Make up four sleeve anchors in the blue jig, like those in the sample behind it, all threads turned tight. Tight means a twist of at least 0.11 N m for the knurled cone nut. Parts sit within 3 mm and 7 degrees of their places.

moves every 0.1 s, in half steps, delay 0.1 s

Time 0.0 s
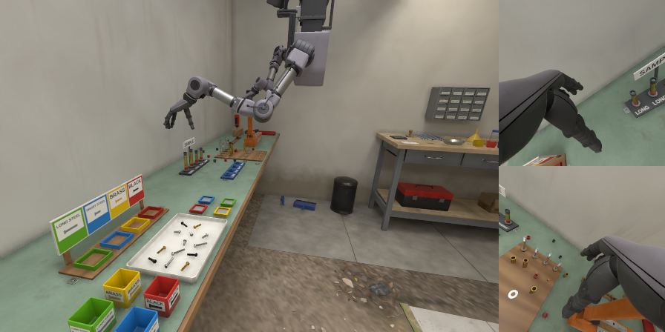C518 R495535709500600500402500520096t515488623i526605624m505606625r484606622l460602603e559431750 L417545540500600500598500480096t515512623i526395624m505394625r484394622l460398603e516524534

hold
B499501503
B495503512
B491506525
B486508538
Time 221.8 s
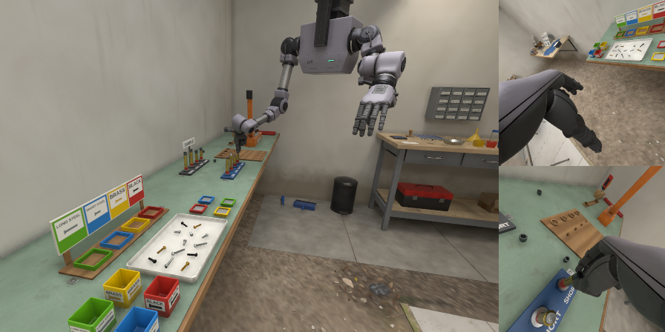C518 R483593615500600500503500600012t515533624i522560626m505559625r488541560l473539554e547523634 L591527433500600500566500575096t515512623i526395624m505394625r484394622l460398603e646506516

R496500499500492500500t500499500i500500499m500501500
R498500499500484500500t500499500i500501500
R500502500500472500500t500499500i500501500m500502500
R502502501500450500500t500499500i500502500
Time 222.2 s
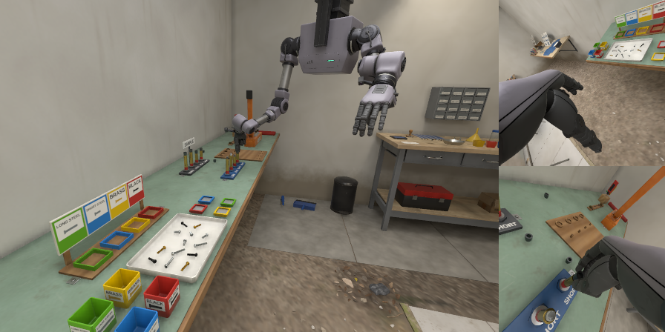C518 R482593615500600500493500600015t515531625i522562626m505560625r488541559l473539554e548523634 L591527433500600500566500575096t515512623i526395624m505394625r484394622l460398603e646506516

R502500501500426500500t500496500i500504500m500505500
R504500501498406499500t500496500i500505500m500505500r500499503l500499502
R502500501497394501500r500499505l500499504
R501500503499390502500t500499500r500499505l500499504
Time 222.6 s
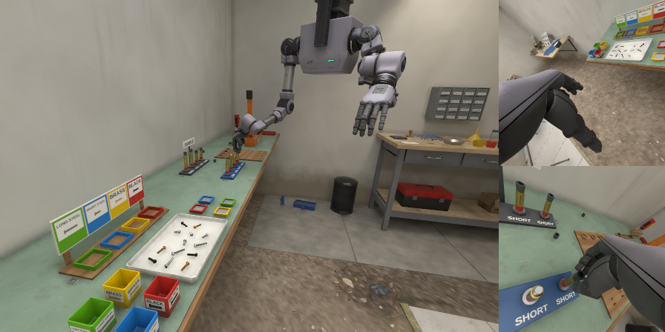C518 R483593615501600500439501579023t515527625i522566626m505565625r489541561l473538555e559524642 L591527433500600500566500575096t515512623i526395624m505394625r484394622l460398603e646506516

R501500503499388502500l500500503
R499500502497388501500r500500502
R499500502498386499500i500499500l500500501
R499500502498386499500
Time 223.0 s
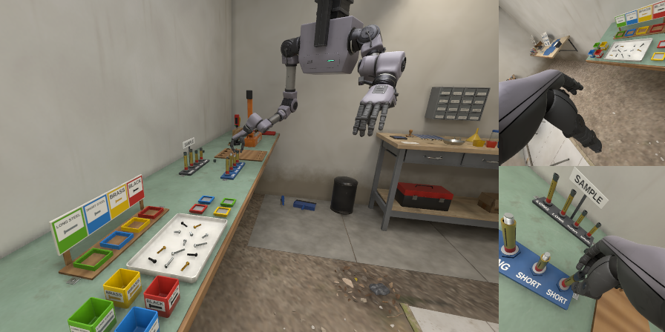C518 R483593616501600501400501508025t515527625i522567626m505566626r489540565l473538559e568523661 L591527433500600500566500575096t515512623i526395624m505394625r484394622l460398603e646506516

R499498502497390501500
R497498501496398501500
R497498501496400499500
R498498499498400499500
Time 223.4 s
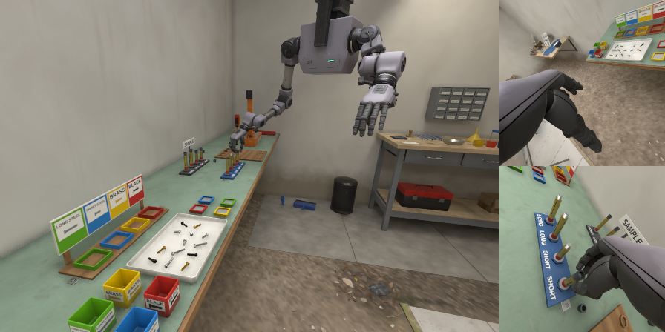C518 R483593616500600501425501434024t515527625i522566626m505566626r489540566l473538559e562517678 L591527433500600500566500575096t515512623i526395624m505394625r484394622l460398603e646506516

R498498499499404497500
R498500499499400497500
R498498499499394497500
R499496497499392497500
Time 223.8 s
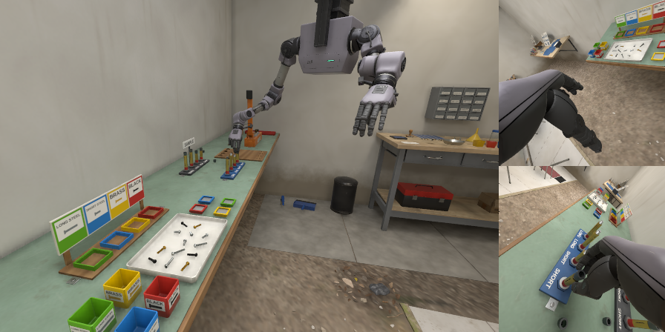C518 R483593616499600501489501401024t515527625i522566626m505566626r489540566l473538559e543511686 L591527433500600500566500575096t515512623i526395624m505394625r484394622l460398603e646506516

R499496497499390496500
R499496497499388496500
R499496496499388496500
R499498496501386496500
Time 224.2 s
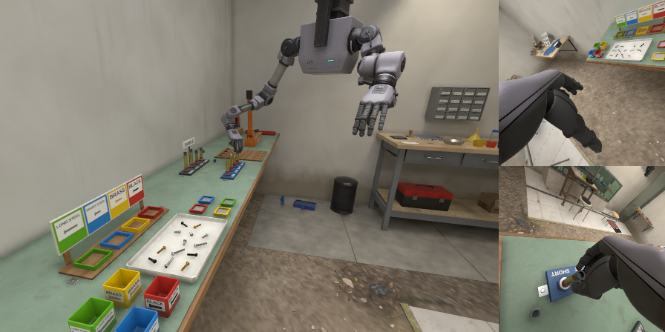C518 R482593616498600500565501424024t515527625i522566626m505566626r489540566l473538559e528512674 L591527433500600500566500575096t515512623i526395624m505394625r484394622l460398603e646506516

R499498496501386496500
R501496496501418496500
R503496499503462497500
R501498503503490499500
